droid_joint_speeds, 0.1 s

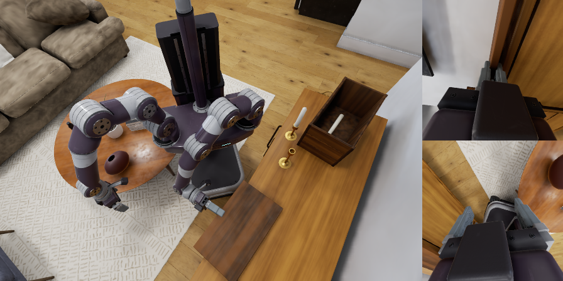R joints 50 11 36 102 1 30 10, 292 -439 78, 0 -1 -100, -87 -49 1, 94. L joints -60 63 48 45 104 -98 -113, 434 -9 27, 71 71 1, 0 1 -100, 14. Torso joints 511. Camera 586 0 974, -48 2 -88, 19 98 -9

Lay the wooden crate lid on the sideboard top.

[0.00, 0.00, 0.00, 0.00, 0.00, 0.00, 0.00, 0.00, 0.00, 0.09, -0.03, -0.05, 0.00, 0.00, 0.00, 1.00, 0.000]
